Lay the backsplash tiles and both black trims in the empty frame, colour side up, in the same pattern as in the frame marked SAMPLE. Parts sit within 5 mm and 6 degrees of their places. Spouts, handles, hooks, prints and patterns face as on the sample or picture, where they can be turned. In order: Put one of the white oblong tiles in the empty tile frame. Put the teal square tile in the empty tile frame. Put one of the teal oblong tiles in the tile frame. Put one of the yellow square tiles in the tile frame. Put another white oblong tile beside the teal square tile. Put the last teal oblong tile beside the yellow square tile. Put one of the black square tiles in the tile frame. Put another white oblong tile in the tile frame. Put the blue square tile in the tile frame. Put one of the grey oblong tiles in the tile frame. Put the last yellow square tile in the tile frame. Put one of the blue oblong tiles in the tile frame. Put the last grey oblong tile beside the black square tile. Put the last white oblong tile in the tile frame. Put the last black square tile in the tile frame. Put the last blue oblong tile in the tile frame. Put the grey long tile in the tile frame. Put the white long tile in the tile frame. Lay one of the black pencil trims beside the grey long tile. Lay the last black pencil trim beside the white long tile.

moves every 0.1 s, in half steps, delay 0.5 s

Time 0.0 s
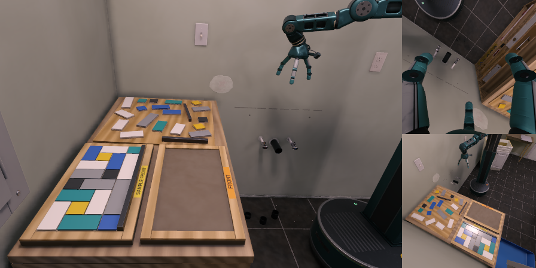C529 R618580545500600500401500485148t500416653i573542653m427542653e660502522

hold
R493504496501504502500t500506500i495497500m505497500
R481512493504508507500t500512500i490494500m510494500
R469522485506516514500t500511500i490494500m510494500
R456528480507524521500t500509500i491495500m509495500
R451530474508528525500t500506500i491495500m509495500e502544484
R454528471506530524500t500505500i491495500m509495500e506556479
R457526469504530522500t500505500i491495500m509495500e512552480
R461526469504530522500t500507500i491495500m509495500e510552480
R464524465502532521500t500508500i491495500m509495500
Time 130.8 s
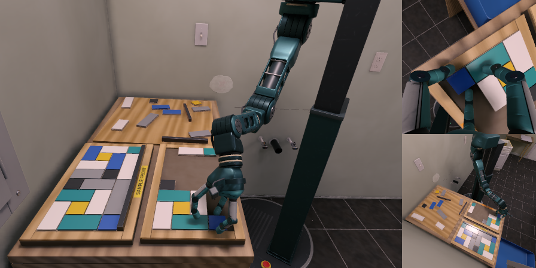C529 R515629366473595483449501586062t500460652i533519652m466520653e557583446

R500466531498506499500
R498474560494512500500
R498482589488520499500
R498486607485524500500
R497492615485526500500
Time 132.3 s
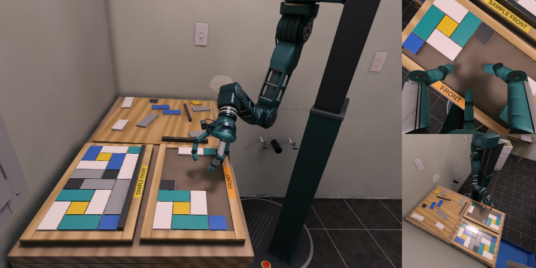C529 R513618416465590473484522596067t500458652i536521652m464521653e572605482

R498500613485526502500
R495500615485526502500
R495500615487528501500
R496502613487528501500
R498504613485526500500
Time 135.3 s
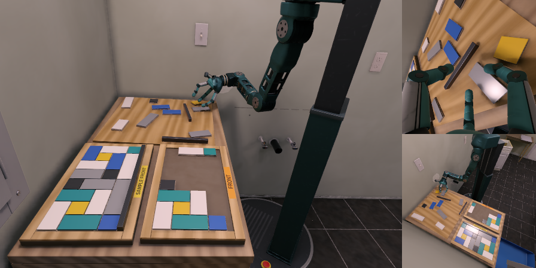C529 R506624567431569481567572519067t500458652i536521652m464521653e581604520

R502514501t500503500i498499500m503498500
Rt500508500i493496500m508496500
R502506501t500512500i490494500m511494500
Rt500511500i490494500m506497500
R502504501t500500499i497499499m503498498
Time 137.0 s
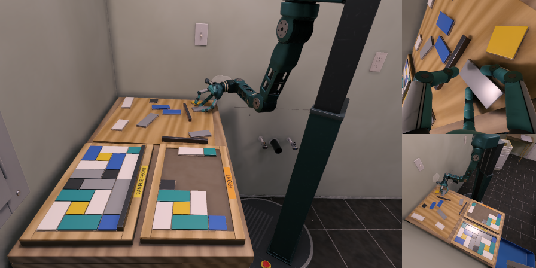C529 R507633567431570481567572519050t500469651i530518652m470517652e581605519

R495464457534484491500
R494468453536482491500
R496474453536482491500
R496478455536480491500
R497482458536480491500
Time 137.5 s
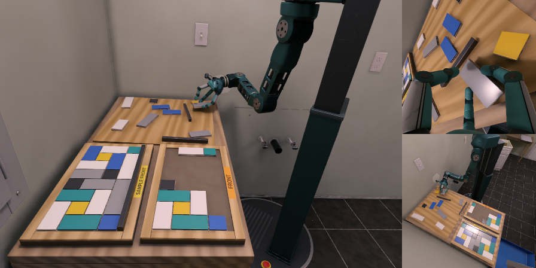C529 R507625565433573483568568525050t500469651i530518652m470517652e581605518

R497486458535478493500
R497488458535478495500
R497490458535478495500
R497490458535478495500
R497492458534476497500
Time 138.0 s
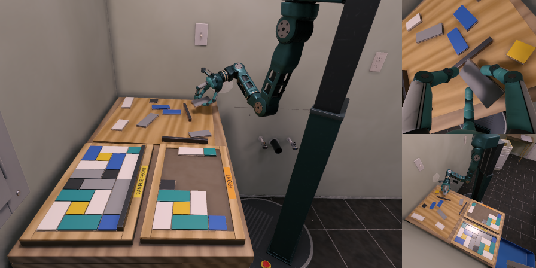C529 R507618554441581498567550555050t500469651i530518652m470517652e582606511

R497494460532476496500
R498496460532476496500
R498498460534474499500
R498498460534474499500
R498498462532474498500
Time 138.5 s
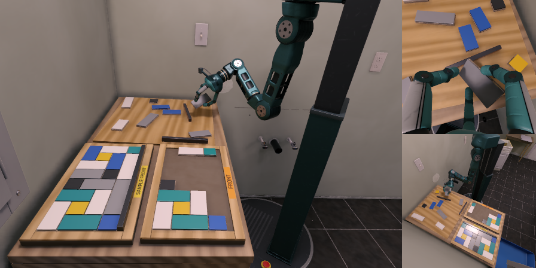C529 R506615543444582513556526579050t500469651i530518652m470517652e583607505

R498500462532474498500
R498502462532474498500
R498502462531474500500
R498500462531472500500
R498500462531470500500
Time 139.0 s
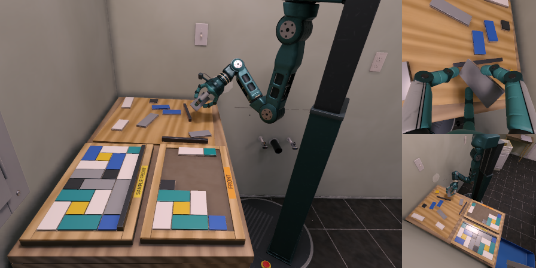C529 R506614533441577525537499593050t500469651i530518652m470517652e586608500

R499502465529472500500
R499502465529472500500
R499502465529472502500
R499500465529470502500
R499502465529470502500
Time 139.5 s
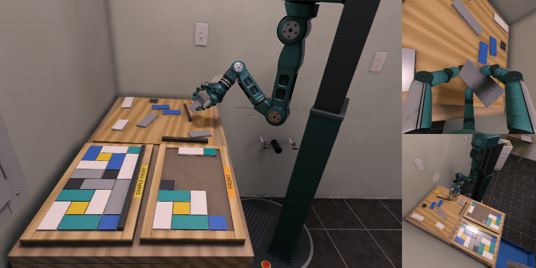C529 R505614524434569531515472595050t500469651i530518652m470517652e592608496

R499502465529470502500
R499502466529470502500
R499500466529470502500
R497500466529470502500
R499500466529470502500
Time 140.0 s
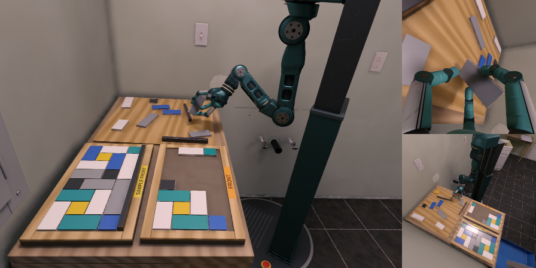C529 R505614515426560530492448585050t500469651i530517652m470517652e598607494

R499502466529470502500
R499500466529470502500
R499500466527468501500
R499500466527468501500
R499502466526468503500
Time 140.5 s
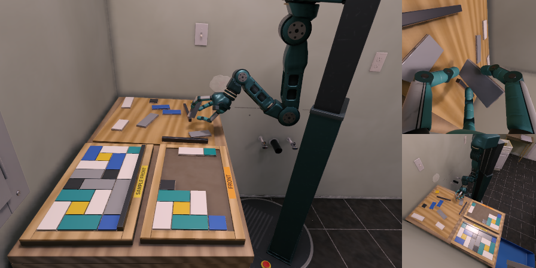C529 R504614506418551523473428564050t500469651i530518652m470517652e602607495

R498502468526468503500
R498502468527470501500
R496500468529470502500
R497500466529468502500
R498500468526468503500
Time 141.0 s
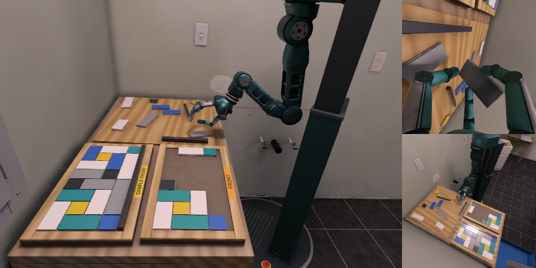C529 R504614497412545512461415535050t500469651i530518652m470517652e605606498

R498500468526468503500
R498500468526470503500
R496498468527470501500
R496498468527468501500
R496498468528468504500
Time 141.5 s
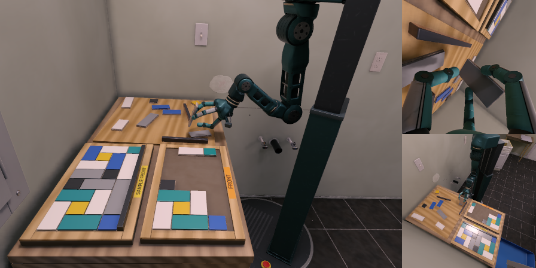C529 R503615488409542497458409501050t500469651i530518652m470517652e605606500

R498500468528468504500
R499500466528470504500
R498498468527470501500
R496498468527470501500
R496498468526470503500
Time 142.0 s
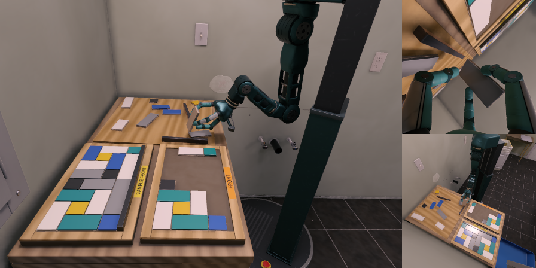C529 R503615480411543484463412472050t500469651i530518652m471517652e602607501

R497500466528470504500
R497498466528468504500
R496498468528470504500
R496498468528470504500
R497498466528470504500
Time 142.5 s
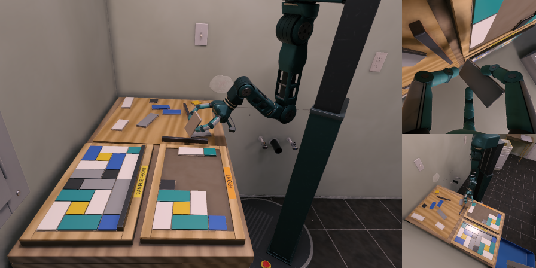C529 R502615471417547469479423440050t500469651i530518652m471517652e598607501

R497498466528470504500
R497498466528472504500
R497498466530472504500
R497498466530472504500
R497498466530472504500
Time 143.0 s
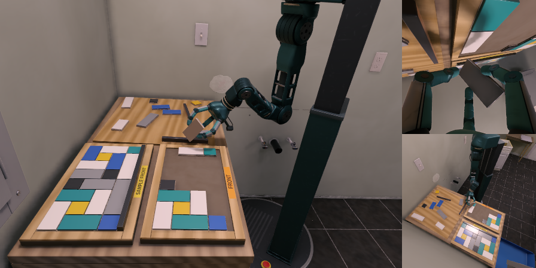C529 R502615462425553460501440420050t500469651i530518652m471517652e593608500

R497498466530472504500
R497498466529472506500
R497496466529472506500
R499498465529472506500
R497498464531474507500
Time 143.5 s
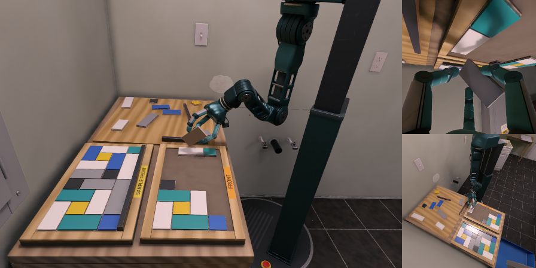C529 R501615454433561457522461411050t500469651i530518652m471517652e588608496

R497500464531474507500
R497500464531474507500
R497502464531474508500
R497502464531474508500
R497502464531476508500
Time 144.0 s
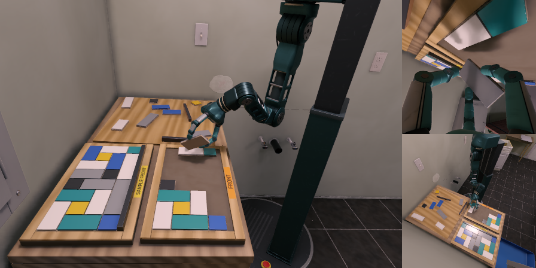C529 R501614444441570459548490413050t500469651i531518652m471517652e583607491

R497502464531476508500
R498504462532476511500
R499506465530478510500
R500504477519486507500
hold
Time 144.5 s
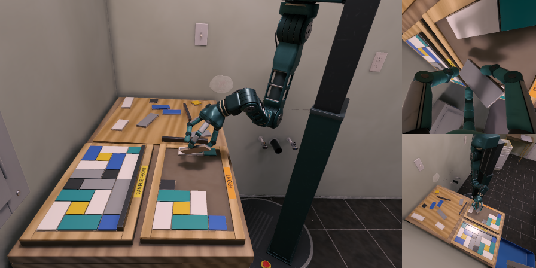C529 R500615435445577467567517427050t500469651i531518652m471517652e580607486

hold
hold
hold
R500504485513492506500
R498508468526484509500
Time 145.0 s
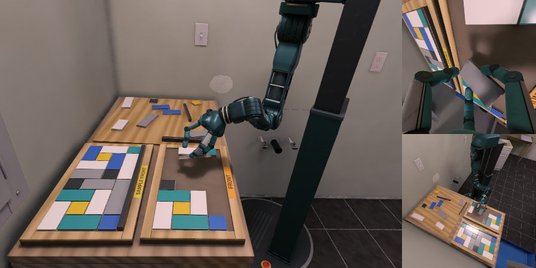C529 R500616427444579477576538447050t500469651i531518652m471517652e578606481

R498510460534478513500
R498512460534478513500
R500516463534480513500
R500516463533480515500
R498520462533480517500
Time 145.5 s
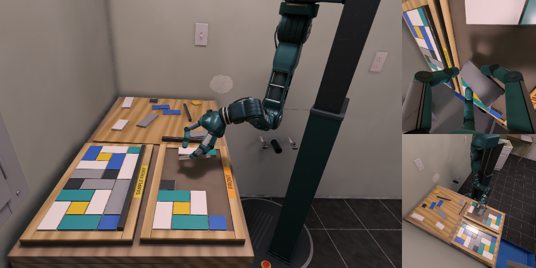C529 R500617426443579478576542451050t500469651i531518652m471517652e579605480

R498524462531482517500
R501522467525486513500
R500516477518490509500
R501510488509494505500
R501502498503498503500
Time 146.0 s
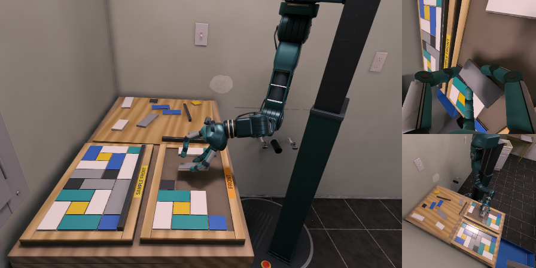C529 R499620416436576491576562480050t500469651i530518652m471517652e578604475

hold
hold
R496506501499500498500
R491512502499500496500
R494516500
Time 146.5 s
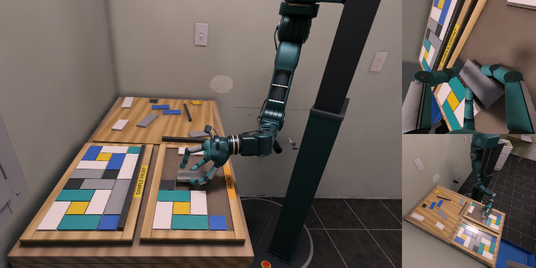C529 R499625409429570498570571502050t500469651i530518652m471517652e578603471

R498518499
R498516499
R496512501
Rt500498500i495497498m504497498
R500502500t500494502i500500499m499500500
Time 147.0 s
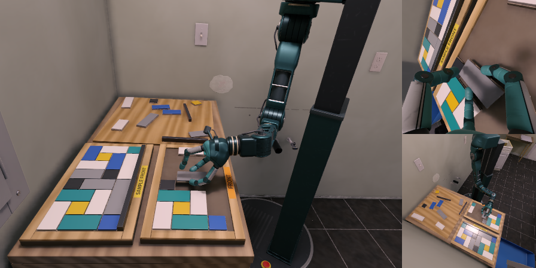C529 R498626410429571498570571502050t500469651i530518652m471517652e578603471

R500500500t500492501i503502500m496502500
Rt500493501m496502500
Ri503502501m496502501
hold
R500498500i501501500m497502500
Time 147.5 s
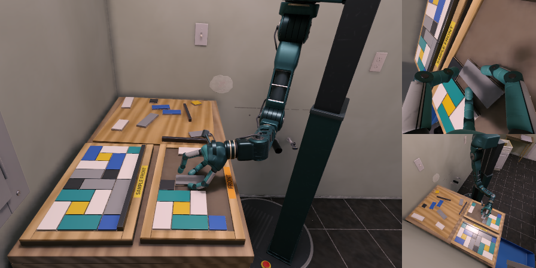C529 R497630410429571498571571502050t500469651i531518652m471517652e578603471

Rm497502500
hold
hold
R499496502490500499500
R499492502479500500500
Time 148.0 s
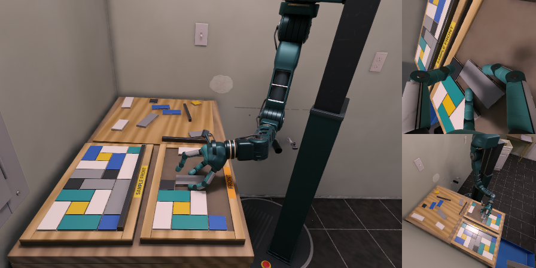C529 R497629410429571498571571502061t500461652i534519652m467519653e578603471

R499490504475500499500m500500501
R499492502477500500500m501499500
R500496492485502500500
R501498480
R502500471498500499500
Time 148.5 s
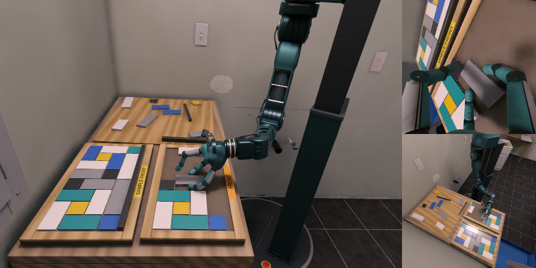C529 R497629410430571495571570499063t500461652i534520652m465520652e578603472

R500500471
R500500477
R500500485i499499500
R500500492
hold
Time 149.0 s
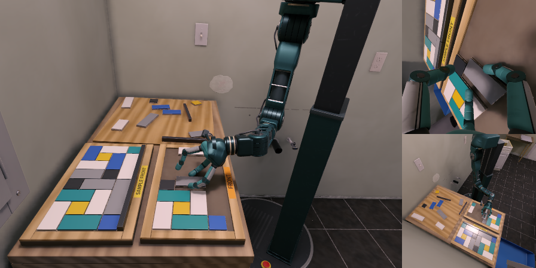C529 R497627407430570486571569489063t500461652i535520652m465520653e578604474

Ri499499501
hold
R500498500
R501492504
R500482506
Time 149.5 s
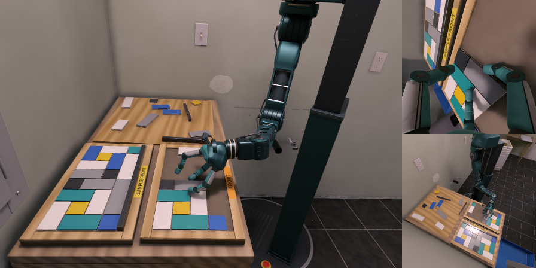C529 R497627403430570486571569489063t500461652i535520652m465520653e577602470

R500470506i499499499
R499462510t500497500i503501499m498501500
R499466533497506497500
R500474560493512494500
R500482589490518491500
R501486610488522491500
R503492619487524488500
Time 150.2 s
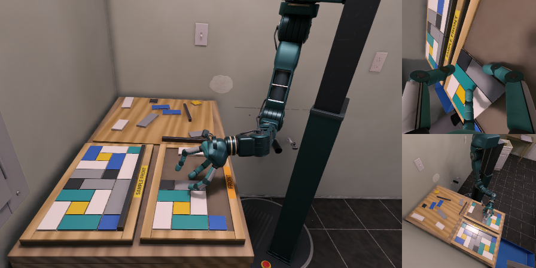C529 R498624404430570485571569489062t500461652i533519653m465520653e577603470

R503494619487524488500
R501496618487526488500
R501498616489526489500
R501500616489524489500
R501500618489524489500
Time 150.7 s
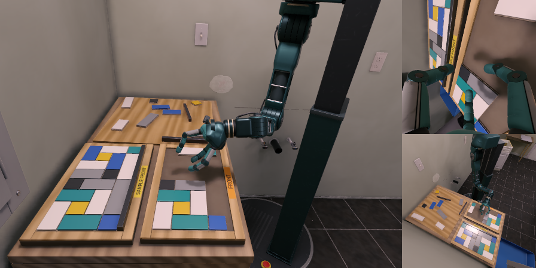C529 R497618421433573488573564477068t500458652i536521652m464521653e579605479

R501498618487524488500
R501498616487524488500
R501500618487524488500
R501502618489526489500
R501500616489526489500
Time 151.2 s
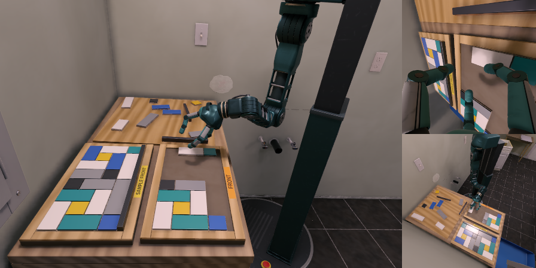C529 R498617451439579493572552454068t500458652i536521652m464521653e585608492

R501502616489524487500
R501502618487524486500
R500502620487524488500
R500500620489526489500
R502502621489526489500
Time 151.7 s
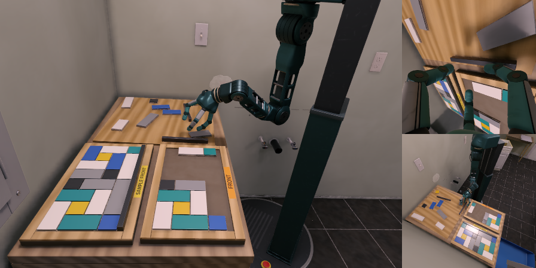C529 R498617481447585495566537434068t500458652i536521652m464521653e591608498

R501502618489524489500
R501504618489524489500
R500504620489524487500
R502504621487524486500
R503504619487524488500
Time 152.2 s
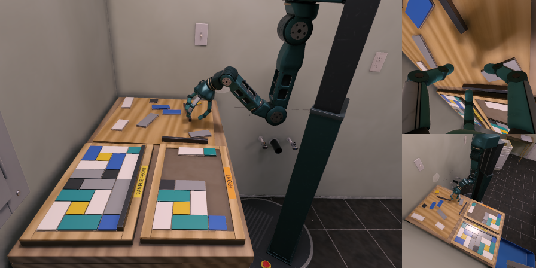C529 R498618508455589494555523420068t500458652i536521652m464521653e587608497

R501504618489526489500
R501506618489526487500
R501508618489524487500
R503516617489524489500
R502522613489522489500
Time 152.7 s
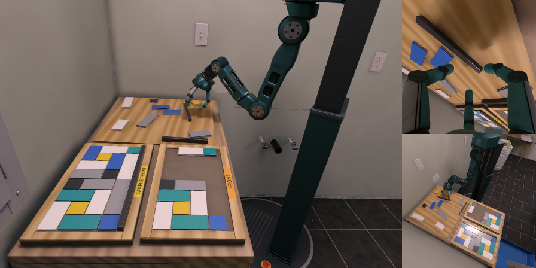C529 R498619542465593492537506407068t500458652i536521652m464521653e572606506

R502526590492518492500
R500526562495514495500
R500520529
R500506508501502498500
hold
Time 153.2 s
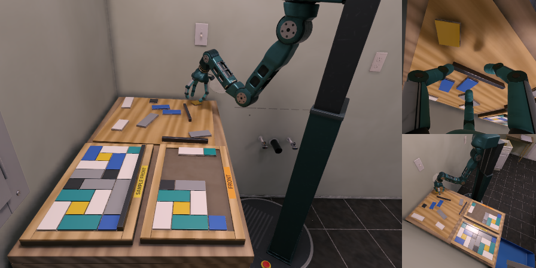C529 R498621572473595488516492402068t500458652i536521652m464521653e559598524

hold
R498518499
R498532499
R501536498
R501528498
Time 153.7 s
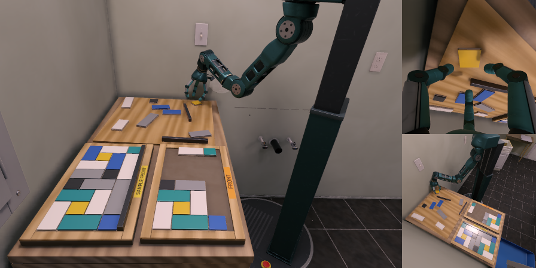C529 R498626586476596485506486401068t500458652i536521652m464521653e555592533

R500520500
R500514500t500502500i498499500m503499500
Rt500508500i493496500m507496500
R504504501t500511500i490494500m510494500
R503504503t500511500i490494500m510494500
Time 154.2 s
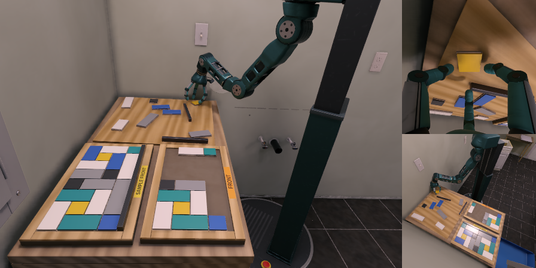C529 R498631586477596485506486401068t500458652i536521652m464521653e556593532

Rt500501500i498499500m502499499
Rt500503499i495497498m504498498
R502504501t500503498i494497498
Rt500507498i491495497m506497498
Ri492495498
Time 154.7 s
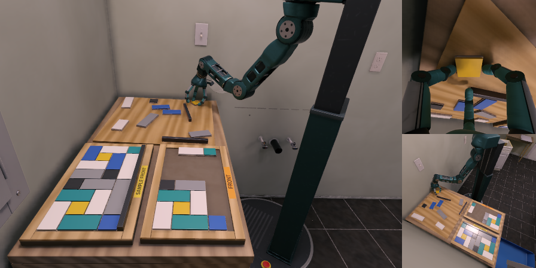C529 R498634586477596485506486401055t500464652i531518652m469518653e557594531

hold
R502496501
R502488501
R500474500
R499464498
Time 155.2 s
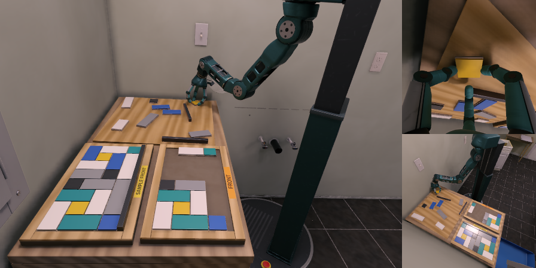C529 R498634586477596486506487401047t500466652i530517652m477513650e557594531

R498460477502496501500
R497460451500490500500
R495466420500484500500
R494472401500480500500
R493484388500478500500
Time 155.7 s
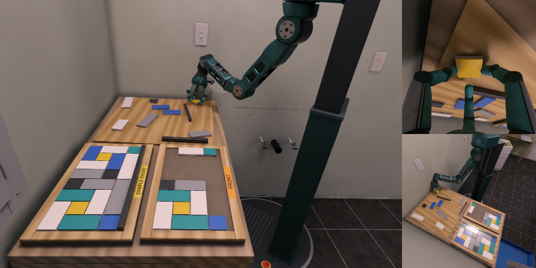C529 R499631586477596485506486401046t500466652i530517652m479512650e557594531

R493490388498478499500
R493498388498478499500
R491498388498476499500
R492500386498476499500
R494500386498476499500
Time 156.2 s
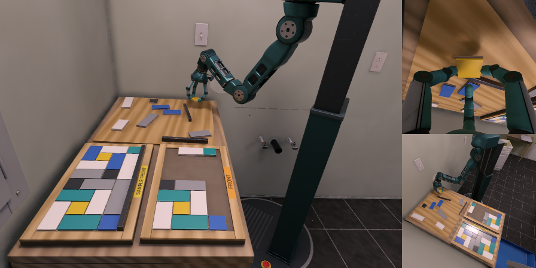C529 R498622569478596484517488402046t500466652i530517652m479512650e557597525

R493502388498478499500
R493502388498478499500
R493500388500478500500
R493500388500476500500
R493500388498478499500
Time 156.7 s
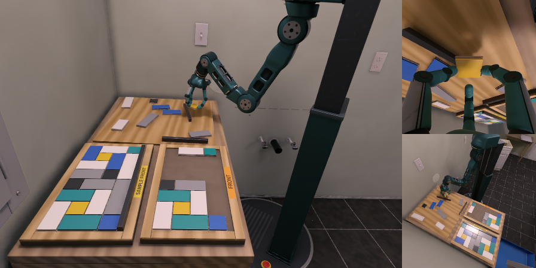C529 R497622540482596480536487408046t500466652i530517652m479512650e561602512

R491500388498478499500
R493500388498478499500
R493500388498476499500
R493500388498476499500
R491500388500478500500
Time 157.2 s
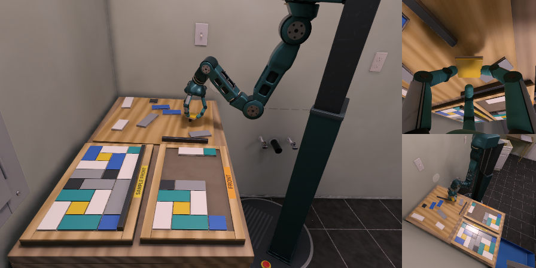C529 R496622511487596477554488417046t500466652i530517652m479512650e564604502

R493500388500478500500
R493500388498478501500
R493502388498478501500
R493502388498478499500
R493508388498478499500
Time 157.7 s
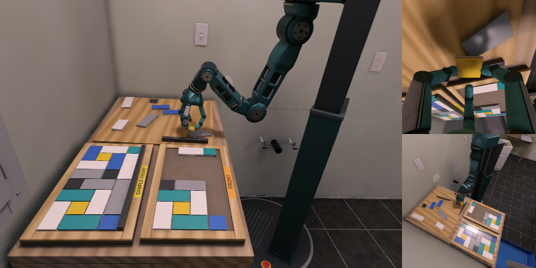C529 R495622482492596475570487429046t500466652i530517652m479512650e564604494

R492512392498478499500
R495516412500482500500
R496516439500488500500
R498512470498494501500
R498504491
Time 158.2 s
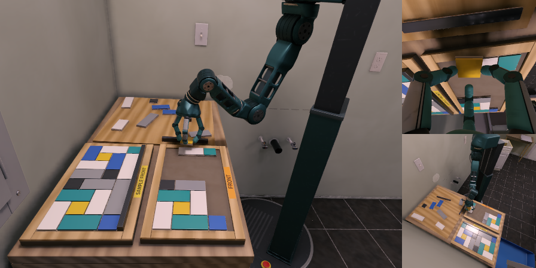C529 R494623453498596473582487444046t500466652i530517652m479512650e560601484

hold
R501500502500500500500
hold
R500500500
R500500500
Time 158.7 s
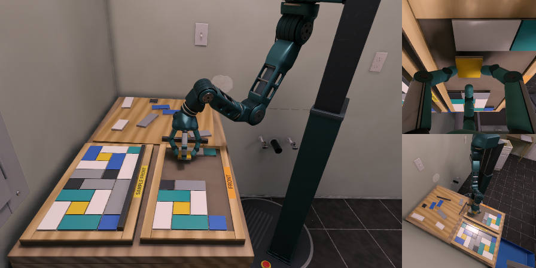C529 R493626436501596473588486454046t500466652i530517652m479512650e557599476

R499504502
R499512504
R499518504
R499518502
R500514500
